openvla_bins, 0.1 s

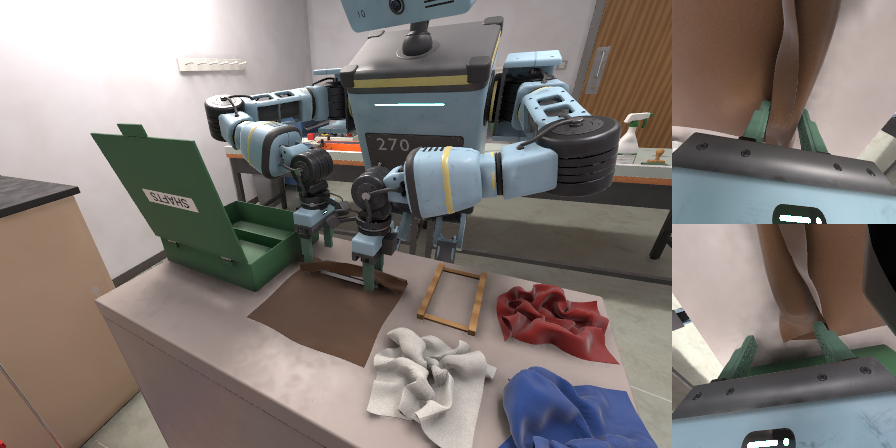R -41 65 744, 5 90 44, -48 40 -78, 80. L 82 119 668, 5 90 44, 48 -41 77, 38. Base. Camera 420, -5 -90 -44

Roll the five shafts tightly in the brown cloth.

128 129 126 128 128 128 185 128 128 128 128 128 128 83 128 128 128
